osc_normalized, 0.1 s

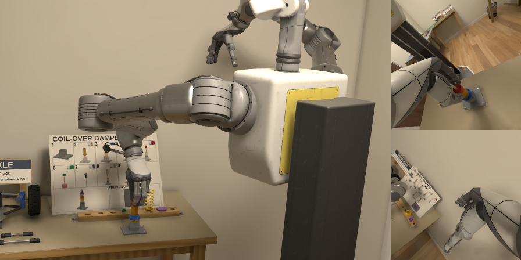R 525 -205 583, 0 0 -100, 100 0 0, 104, tips 9 -10 133, 25 112 135, 7 113 135, -11 113 131. L 551 126 113, 0 0 -100, 99 -17 0, 23, tips 15 -30 134, 26 -69 135, 7 -70 135, -11 -47 60. Base. Camera -839 1092 734, 74 -64 -21, -65 -76 6

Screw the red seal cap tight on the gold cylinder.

[0.001, -0.003, -0.001, 0.000, 0.000, 0.000, -1.00, 0.000, 0.000, 0.000, 0.000, 0.000, 0.000, 0.000, 0.000, 0.000, 0.000, 0.000, 0.000, 0.001, -0.003, -0.005, -0.007, -0.010, 0.308, 0.47, 0.000, 0.019, 0.006, 0.000, -0.022, 0.000, 0.000, -0.015, 0.001, 0.000, 0.000, 0.000, 0.000, 0.000, 0.000]
